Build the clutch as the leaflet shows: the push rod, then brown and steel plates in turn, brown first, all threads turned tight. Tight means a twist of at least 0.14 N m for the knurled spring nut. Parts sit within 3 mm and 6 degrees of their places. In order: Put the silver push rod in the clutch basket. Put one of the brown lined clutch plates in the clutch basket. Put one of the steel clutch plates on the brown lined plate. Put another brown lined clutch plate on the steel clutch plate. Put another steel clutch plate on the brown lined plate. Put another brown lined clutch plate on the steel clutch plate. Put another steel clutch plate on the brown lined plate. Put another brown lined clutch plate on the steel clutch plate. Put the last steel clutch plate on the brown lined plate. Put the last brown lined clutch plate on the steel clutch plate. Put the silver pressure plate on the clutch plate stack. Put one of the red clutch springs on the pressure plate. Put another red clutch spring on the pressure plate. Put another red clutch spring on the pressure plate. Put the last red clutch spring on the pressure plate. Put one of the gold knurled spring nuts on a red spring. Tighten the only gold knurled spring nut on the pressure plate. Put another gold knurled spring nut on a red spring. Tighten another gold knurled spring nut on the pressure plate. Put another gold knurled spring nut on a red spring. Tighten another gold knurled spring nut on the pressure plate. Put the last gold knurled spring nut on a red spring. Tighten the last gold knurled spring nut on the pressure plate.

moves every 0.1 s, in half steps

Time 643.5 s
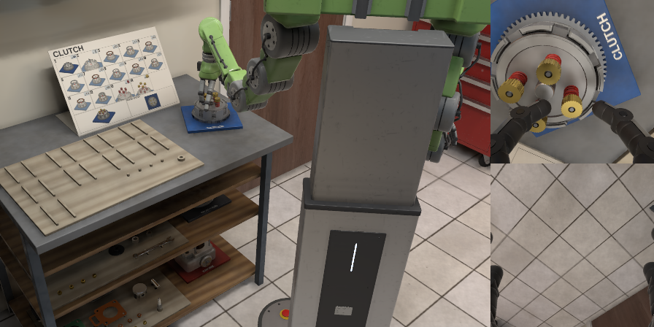C534 R659724626500600500400500507126t518426647i518574647m482574647r482426647e630690561 L477721681500600500471500404126t518601630i518396628m482475647r482525647e509683614

Lm500507501r500493501
Lm500508500r500492500
Lm500509500r500491500
Lm500507499r500493499
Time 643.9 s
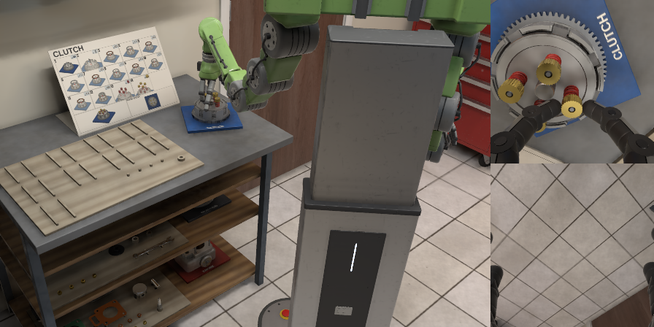C534 R659724626500600500400500507126t518426647i518574647m482574647r482426647e630690561 L477721681500600500471500404126t518601630i518396628m482483647r482517647e509683614

hold
Lm500507498r500493498
Lm500509498r500490498
Lm500512497r500489497
Lm500512496r500488496
Lm500513495r500487495
hold
L501500496500506500500
L498498493498534499500
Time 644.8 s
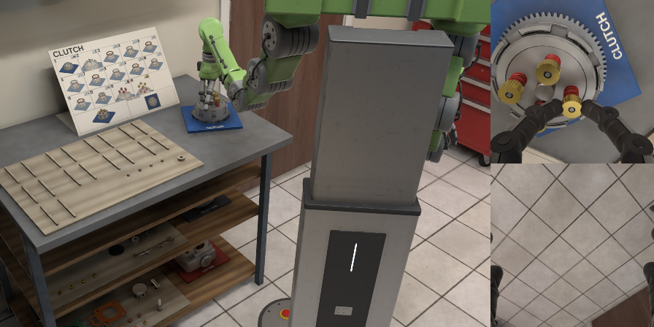C534 R659724626500600500400500507126t518426647i518574647m482574647r482426647e630690561 L477721681500600501469500405126t518601630i518396628m482485648r482515648e509683614

L495498489497568500500
L492498487500596500500
L488498486500614500500
L484498488500622500500
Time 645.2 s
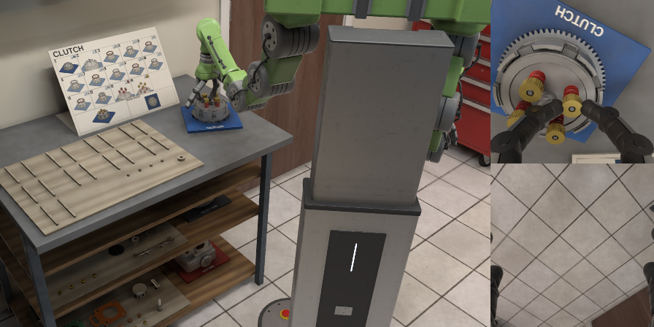C534 R659724626500600500400500507126t518426647i518574647m482574647r482426647e630690561 L475721678500600500414500449126t518601630i518396628m482485648r482515648e508683613

L484498491500624500500
L484498495500622500500
L483498500500622500500
L482498504500624500500
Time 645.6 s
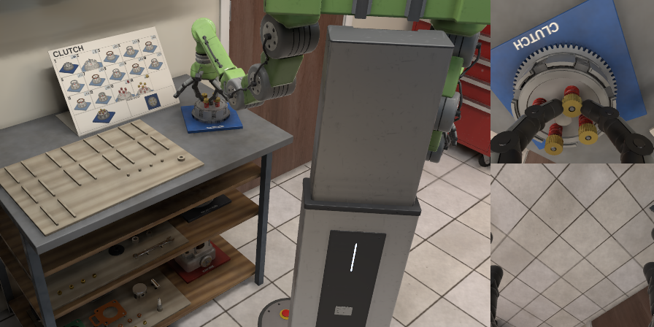C534 R659724626500600500400500507126t518426647i518574647m482574647r482426647e630690561 L471721678500600499406501533126t518601630i518396628m482485648r482515648e507681613

L484498508502624501500
L487498511502624501500
L491498513500622500500
L494498515500622500500
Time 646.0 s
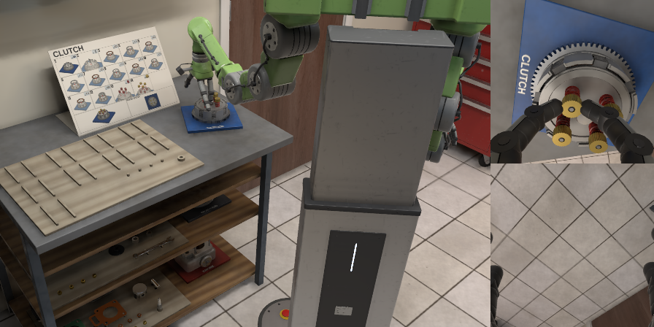C534 R659724626500600500400500507126t518426647i518574647m482574647r482426647e630690561 L469721681500600499466501594126t518601630i518396628m482485648r482515647e505677615

L498498516503622500500
L503498517503622500500
L507498515500622500500
L508498513500610500500
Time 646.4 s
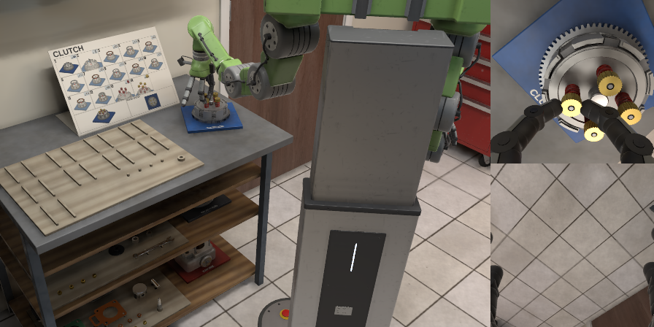C534 R659724626500600500400500507126t518426647i518574647m482574647r482426647e630690561 L469721684500600499549501587126t518601630i518396628m482485648r482515647e504673617

L507496510502590501500m500504498r500496498
L502496507503552500500m500506497r500495497
L502498501501520498500m500508496r500493496
Lm500511496r500491496
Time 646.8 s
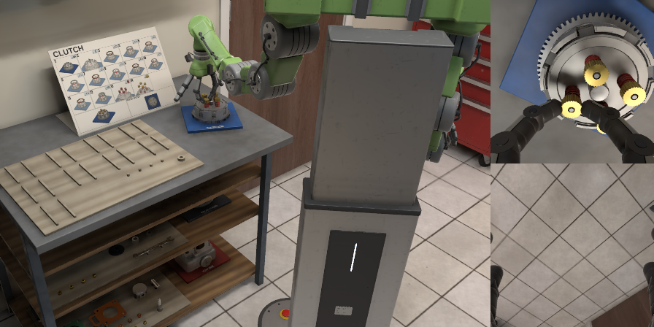C534 R659724626500600500400500507126t518426647i518574647m482574647r482426647e630690561 L470721685501600499574500567126t518601630i518396628m482484647r482516647e505672618

Lm500513495r500489496
Lt500484511i500502502m500497499r500504499
Lt500478514i500509508m500494499r500506499
Lt500478513i500512510
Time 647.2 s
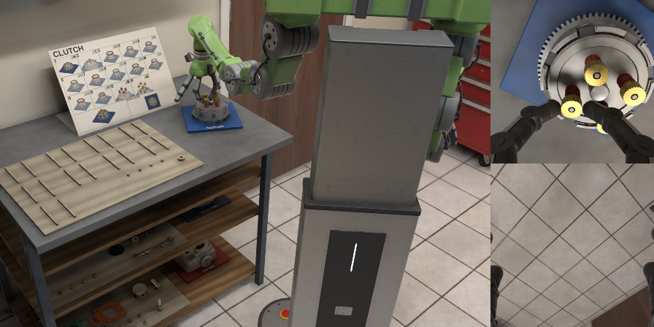C534 R659724626500600500400500507126t518426647i518574647m482574647r482426647e630690561 L470721686501600500574500567126t518585641i518400632m482482646r482519646e505672618

Lt500483508i500512510m500493499r500508500
Lt500487504i500510507m500491500r500509500
Lt500490503i500507505m500493501r500507501
Lt500491502i500501501r500504501
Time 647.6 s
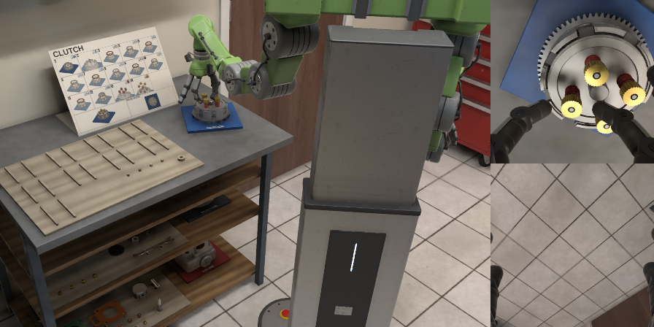C534 R659724626500600500400500507126t518426647i518574647m482574647r482426647e630690561 L470721686501600500574500567126t518569647i518414642m482473646r482527646e505672618

Lt500490501r500501501
Lt500491500i500498498
Lt500491500
Lt500491499i500498499
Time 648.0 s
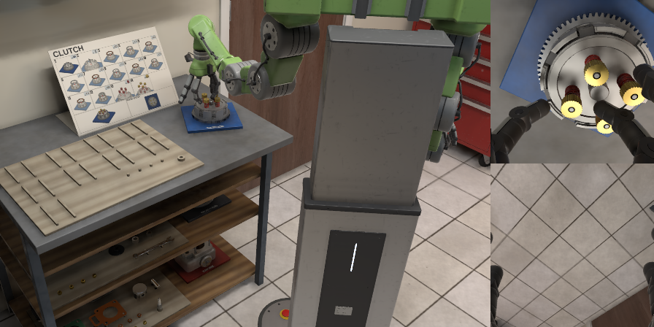C534 R659724626500600500400500507126t518426647i518574647m482574647r482426647e630690561 L470721685501600500574500567126t518557648i518415643m482472647r482528647e505672618

Lt500493499i500495497
Lt500495499
Li500495497
hold
Li500501501
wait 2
Li500502501
Li500502501
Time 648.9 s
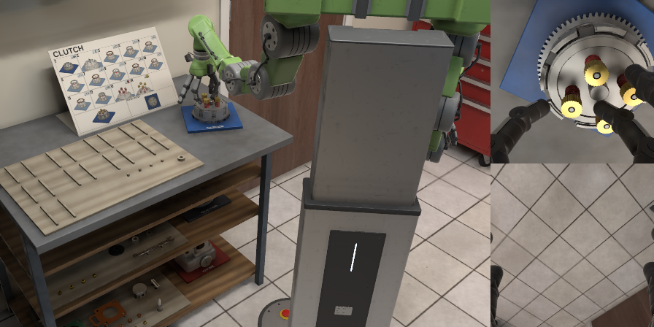C534 R659724626500600500400500507126t518426647i518574647m482574647r482426647e630690561 L470721685501600500574500567122t518551646i518413641m482472647r482528647e505672618

Li500503501
Li500504502
Li500505502
Li500506503
Li500506503
Li500506502
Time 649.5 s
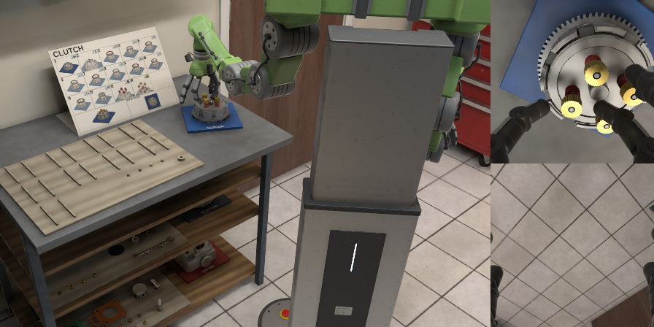C534 R659724626500600500400500507126t518426647i518574647m482574647r482426647e630690561 L470721685501600500574500567115t518551646i518420644m482472647r482528647e505672618

L502496497t500495500i500509502m500503500r500497500
L502486497t500490500i500513501m500504500r500496500
L501476498t500486500i500514501
L504478498502498501500t500488500i500512500
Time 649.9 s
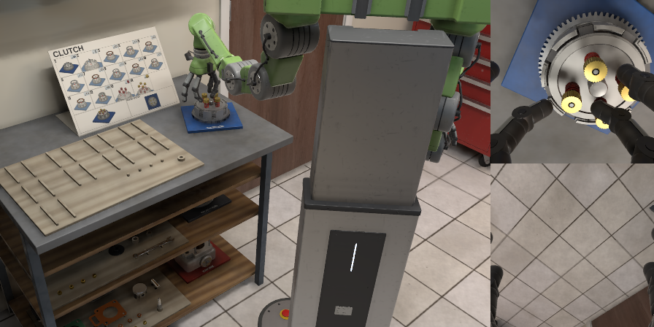C534 R659724626500600500400500507126t518426647i518574647m482574647r482426647e630690561 L470720685501600500574500567097t518544647i518432647m482475647r482525647e505671618

L510486497500494500500t500488500i500512500
L511494495499492502500t500488500i500511500
L510496497500490500500t500489500i500512500
L510498497500490500500t500495500i500512500
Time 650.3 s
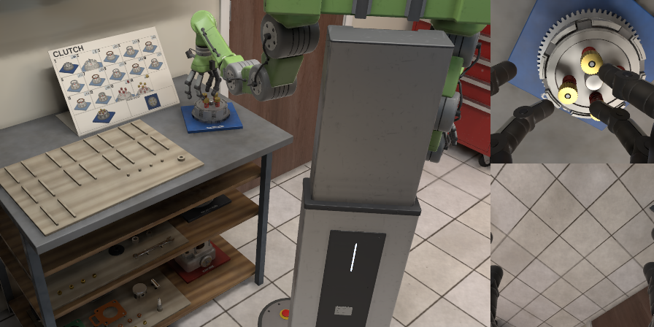C534 R659724626500600500400500507126t518426647i518574647m482574647r482426647e630690561 L472717685500600500570500571063t518527647i518448647m482476647r482524647e506671618

L510496497500492500500t500497500i500512500
L510496497500492500500i500512500
L511498495500492500500i500512500
L511498495500490500500i500512500
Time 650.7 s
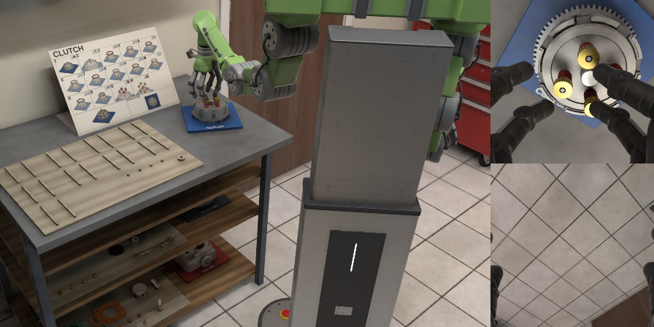C534 R659724626500600500400500507126t518426647i518574647m482574647r482426647e630690561 L473717685500600500566500575046t518524647i518462647m482476647r482524647e506672617

L512498497500490500500i500512500
L511496498500492500500t500499500i500501500m500502500r500498500
L510498497500492500500t500495499i500504499m500507498r500493498
L510498497500492500500t500501500i500505500m500499500r500500499
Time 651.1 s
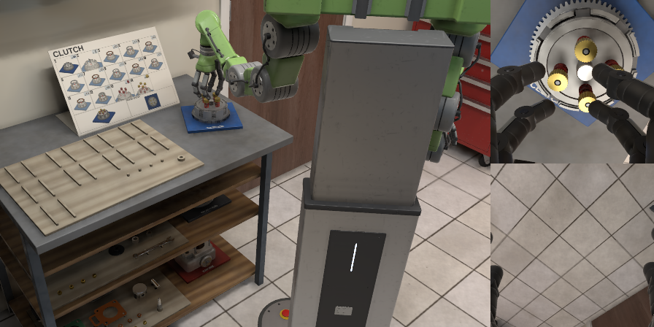C534 R659724626500600500400500507126t518426647i518574647m482574647r482426647e630690561 L475717685500600500561500579037t518523646i518469647m482478646r482522647e507672617

L510498497500492500500t500501500m500498500r500502500
L510496497500492500500i500505500
L510498497500490500500
L511498495500490500500
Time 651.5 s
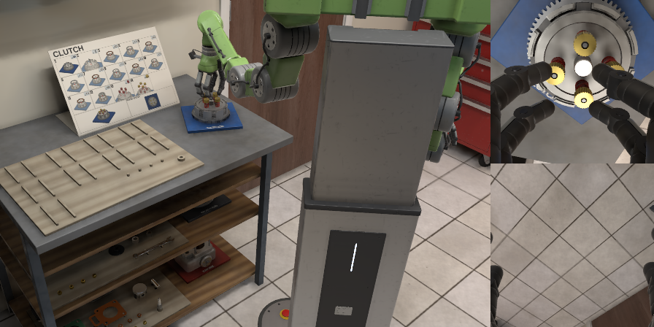C534 R659724626500600500400500507126t518426647i518574647m482574647r482426647e630690561 L477717685500600500556500583032t518523646i518476647m482476646r482524646e508673617

L511498495500492500500
L510498497500492500500
L510498497500492500500
L510498497500492500500
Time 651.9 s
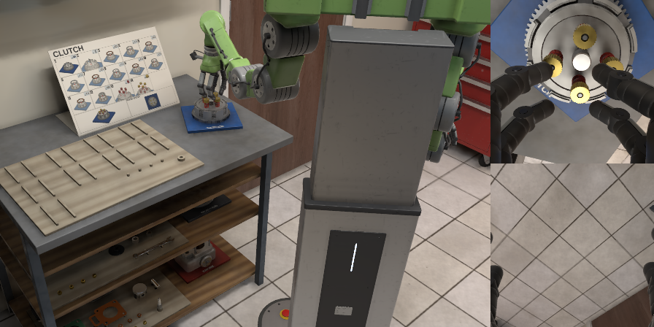C534 R659724626500600500400500507126t518426647i518574647m482574647r482426647e630690561 L479717684500600500551500586032t518523646i518476646m482476646r482524646e509673616

L510498497500492500500
L510498497500490500500
L510498497500490500500
L510498497500492500500
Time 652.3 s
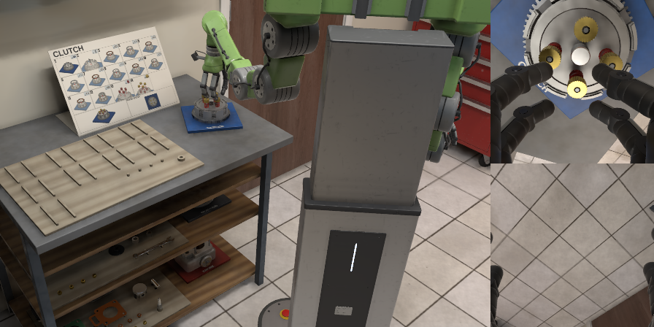C534 R659724626500600500400500507126t518426647i518574647m482574647r482426647e630690561 L481717684500600500545500589032t518523646i518476646m482476646r482524646e510674616

L510500497500492500500
L510500497500492500500
L510500497500492500500
L510498497500492500500
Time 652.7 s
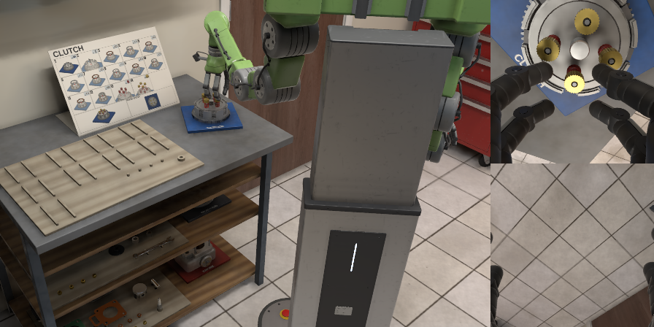C534 R659724626500600500400500507126t518426647i518574647m482574647r482426647e630690561 L483717684500600500540500592032t518523646i518476646m482476646r482524646e511675615

L510498497500490500500
L510498497500490500500
L510500497500492500500
L510500497500492500500
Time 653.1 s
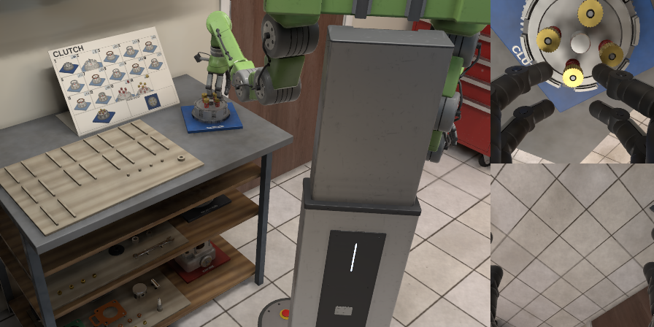C534 R659724626500600500400500507126t518426647i518574647m482574647r482426647e630690561 L484717684500600500534500594032t518523646i518476646m482476646r482524646e512675615

L510500497500492500500
L510498497500492500500
L510498497500492500500
L508500496500490500500
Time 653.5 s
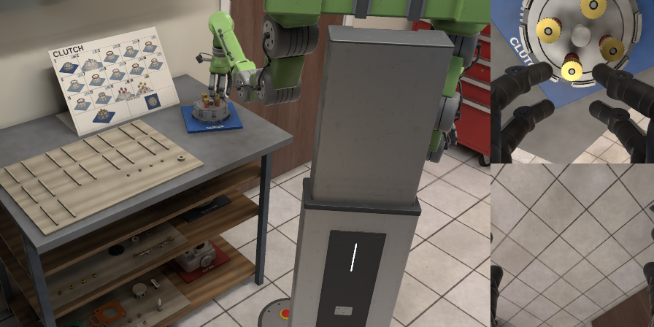C534 R659724626500600500400500507126t518426647i518574647m482574647r482426647e630690561 L486717684500600499528501596032t518523646i518476646m482476646r482524646e513676615

L508502496500492500500
L505510496500494500500
L504518498
L501520498
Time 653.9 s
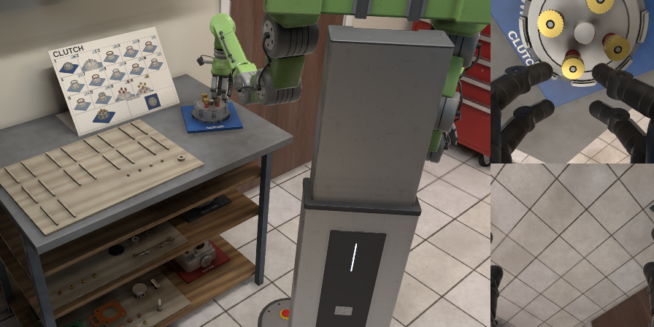C534 R659724626500600500400500507126t518426647i518574647m482574647r482426647e630690561 L487720683500600499524501597032t518523646i518476646m482476646r482524646e513677614

L501514498
hold
hold
L500498497
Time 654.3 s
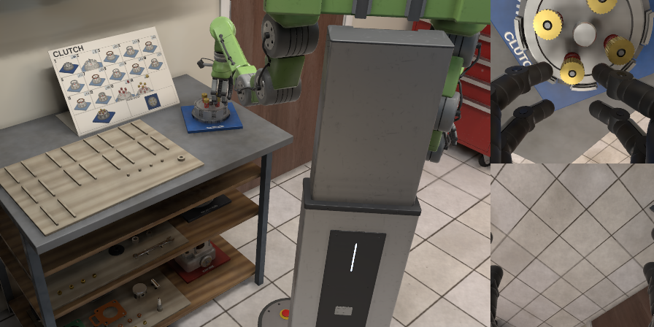C534 R659724626500600500400500507126t518426647i518574647m482574647r482426647e630690561 L487722683500600499524501597032t518523646i518476646m482476646r482524646e514678614

hold
Lt500498500i500502500m500502500r500498500
Lt500496500i500505500m500504500r500495500
Lt500496500
Lt500496500i500505500m500504500r500495500
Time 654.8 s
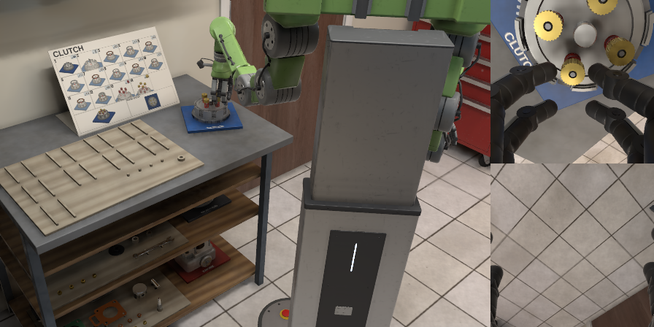C534 R659724626500600500400500507126t518426647i518574647m482574647r482426647e630690561 L487722683500600499524501597025t518520646i518479646m482479646r482520646e514678614

Lt500496500i500505500m500504500r500495500
Lt500496500i500505500m500504500r500495500
Lt500496500i500505500m500504500r500495500
Lt500501500i500501500m500504500r500495500
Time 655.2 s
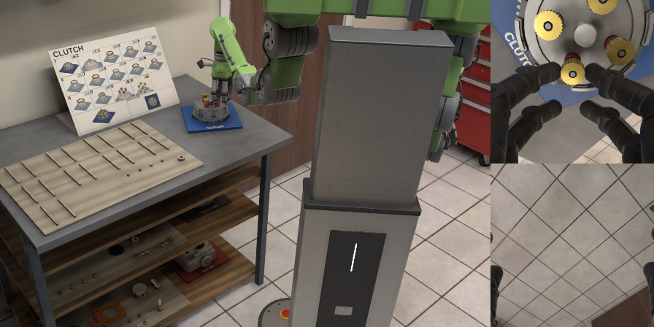C534 R659724626500600500400500507126t518426647i518574647m482574647r482426647e630690561 L487722683500600499524501597017t518517647i518483647m482483646r482515646e514678614

Lt500501500m500504500r500495500
Lm500504501r500495500
Li500500499m500504500r500495500
Lm500505500r500495500
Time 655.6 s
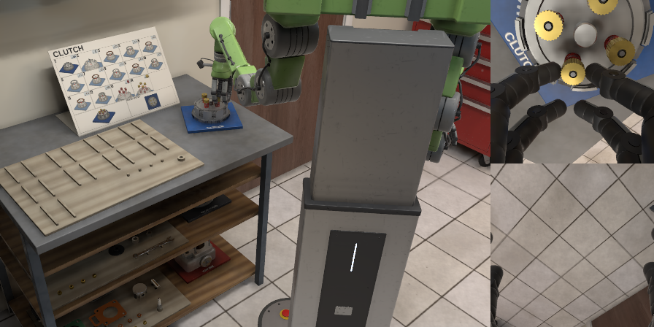C534 R659724626500600500400500507126t518426647i518574647m482574647r482426647e630690561 L487722683500600499524501597019t518518647i518483647m482488647r482509647e514678614

Lm500506500r500495500
Lr500496500
Li500499500m500505500
Lt500494498i500507498m500508496r500492496
Lt500485494i500521491m500520488r500479488
Lt500477489i500532484m500531480r500468479
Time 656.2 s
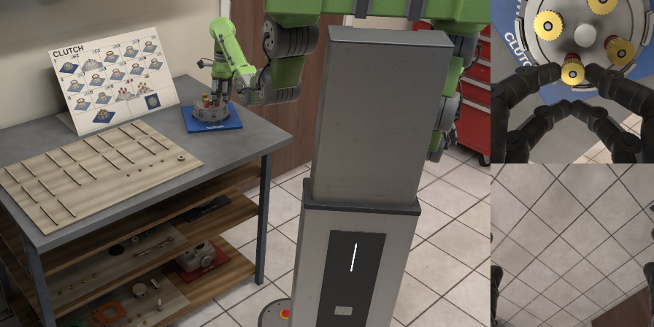C534 R659724626500600500400500507126t518426647i518574647m482574647r482426647e630690561 L487722683500600499524501597015t518516646i518485646m482494646r482505646e514678614

Lt500476488i500533482m500532478r500467477
hold
L501498498502504501500r500468478
L501498496502516501500
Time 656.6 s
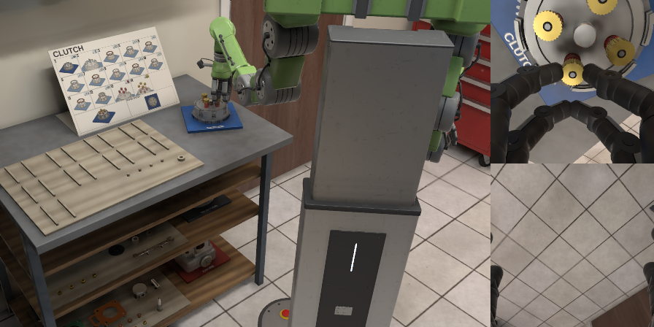C534 R659724626500600500400500507126t518426647i518574647m482574647r482426647e630690561 L487722683500600500525500597013t518514646i518485645m482494645r482504646e514678613

L499498492502530501500m500531479
L497498490500538500500
L496498492500538500500
L498498493500538500500
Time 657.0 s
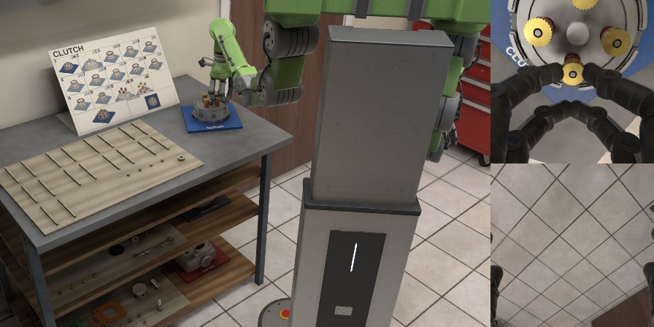C534 R659725626500600500400500507126t518426647i518574647m482574647r482426647e630690561 L487722682500600500547500588013t519514646i518486645m482494645r482504646e514678612

L496498492500540500500
L496498492500540500500
L496498492500540500500
L496498495500540500500
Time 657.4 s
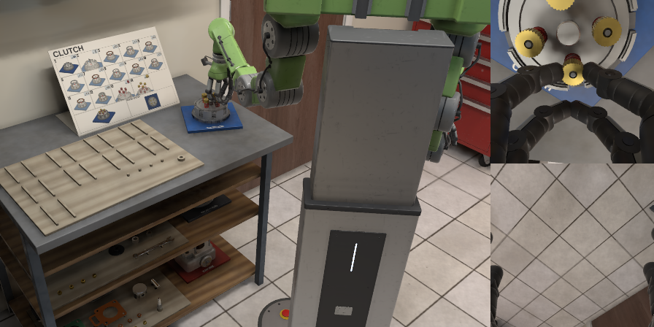C534 R659724626500600500400500507126t518426647i518574647m482574647r482426647e630690561 L486722681500600500567500574013t519514646i518486645m482494645r482504646e514678611

L496498495500538500500
L498498496500524500500
L500498497
hold
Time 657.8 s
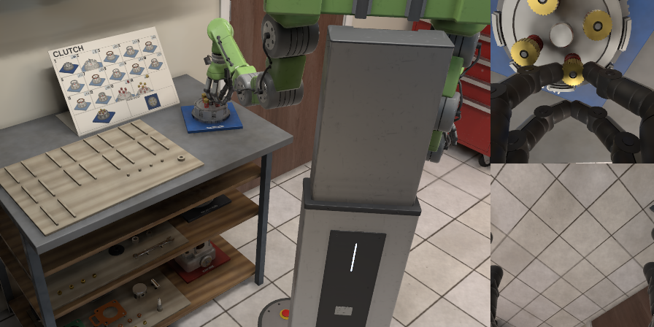C534 R659724626500600500400500507126t518426647i518574647m482574647r482426647e630690561 L485722681500600500581500559013t520514646i518486645m482494645r482504646e513677611

hold
Lt499488495i500517493m500517491r500483491
Lt500501500i500501500m500501500r500499500
Li500499500m500499500r500501500
Lt500501500i500499500m500499500r500501500
Lt500501499i500498499m500499499r500501499
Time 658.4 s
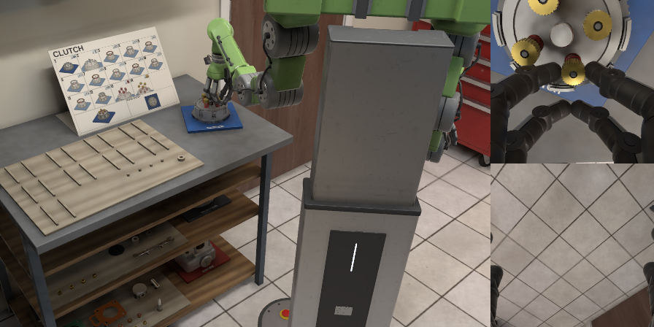C534 R659724626500600500400500507126t518426647i518574647m482574647r482426647e630690561 L485722681500600500581500559017t520517646i518484646m482492646r482506646e513677611

Lt500502499m500498499r500502499
Lt499509500i500491500m500487500r500513500
Lt499510501i500490501m500485501r500517501
Lt499506501i500493501r500515501
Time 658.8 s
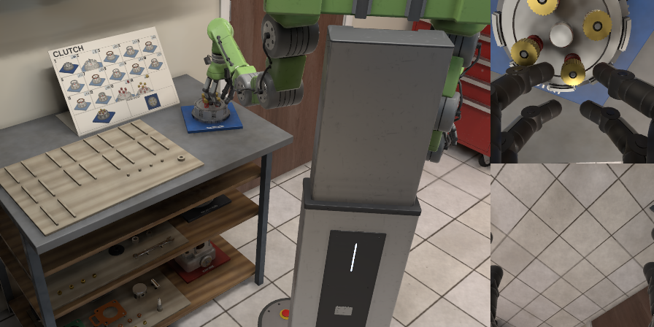C534 R659724626500600500400500507126t518426647i518574647m482574647r482426647e630690561 L485722681500600500581500559033t519525646i518476646m482481646r482518646e513677611

Lt499500501i500498501
hold
hold
L503498500500480500500
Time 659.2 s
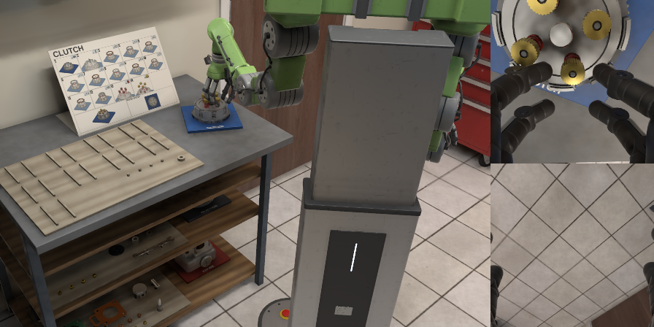C534 R659724626500600500400500507126t518426647i518574647m482574647r482426647e630690561 L485722681500600500580500560033t518524647i518476647m482477647r482524647e513677611

L506500505500442500500
L509498509500414500500
L509498511502402501500i500501500
L506498509502422501500
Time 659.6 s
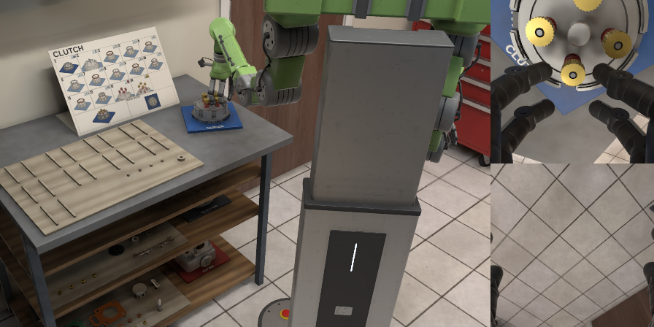C534 R659724626500600500400500507126t518426647i518574647m482574647r482426647e630690561 L487722683500600500534500594033t518524647i518476647m482477647r482524647e514678613

L502498504500460500500
hold
hold
Lt500496500i500503500m500503500r500497500
Lt500494500i500505500m500505500r500495500
